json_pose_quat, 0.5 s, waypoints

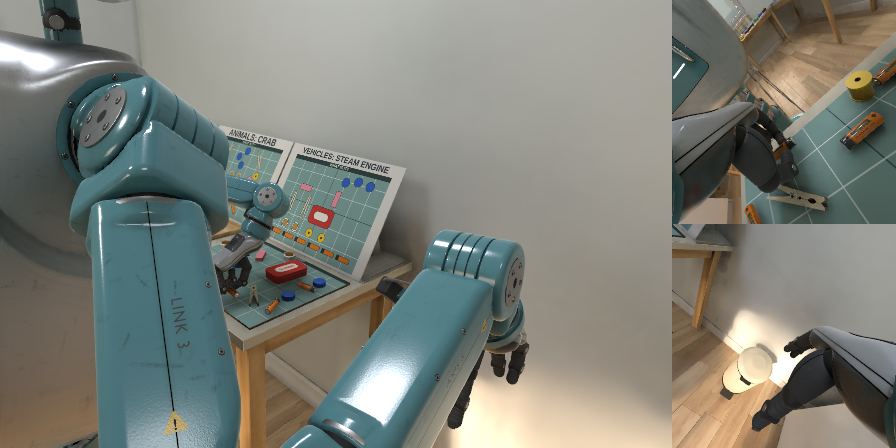R 351 -444 884, 0 0 -100, 100 0 0, 96, tips 15 -12 123, 21 106 124, 4 106 125. L 365 135 762, 0 0 -100, 100 1 0, 2, tips 18 -34 106, 19 -58 108, 7 -45 63. Base. Camera -80 -613 1242, 67 66 -34, 71 -70 4
{"right": {"position": [0.351, -0.444, 0.884], "rotation": [0.001, 0.707, 0.707, 0.000], "gripper": 0.096, "thumb": [0.015, -0.012, 0.123], "index": [0.021, 0.106, 0.124], "middle": [0.004, 0.106, 0.125]}, "left": {"position": [0.365, 0.135, 0.762], "rotation": [0.000, 0.702, 0.712, 0.001], "gripper": 0.002, "thumb": [0.018, -0.034, 0.106], "index": [0.019, -0.058, 0.108], "middle": [0.007, -0.045, 0.063]}, "base": [0.000, 0.000, 0.000]}

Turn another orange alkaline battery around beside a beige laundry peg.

{"left": {"position": [0.365, 0.136, 0.742], "rotation": [0.001, 0.701, 0.713, 0.001], "gripper": 0.001, "index": [0.019, -0.057, 0.107]}}
